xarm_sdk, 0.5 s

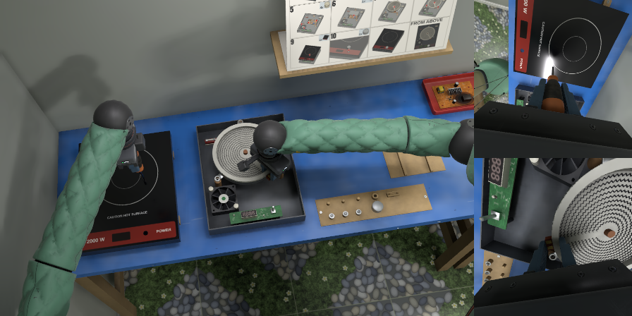R 720 114 74, 0 0 -100, 88 48 0, 25. L 772 469 246, 0 0 -100, 99 -12 0, 29. Base. Camera 105 317 1415, 46 -8 -89, -26 -96 -5
right.set_servo_cartesian([720.1, 114.4, 73.5, -179.9, 0.2, 118.5])
right.set_gripper_position(192)
left.set_servo_cartesian([771.6, 468.5, 246.3, -179.8, 0.0, 82.9])
left.set_gripper_position(223)
base.move(0.0, 0.0, 0.0)

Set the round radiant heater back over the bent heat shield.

right.set_servo_cartesian([718.4, 115.4, 72.7, -180.0, 0.2, 118.5])
right.set_gripper_position(0)
left.set_servo_cartesian([771.9, 468.6, 246.5, -179.9, 0.0, 82.9])
left.set_gripper_position(0)
base.move(0.1, 0.0, 0.0)
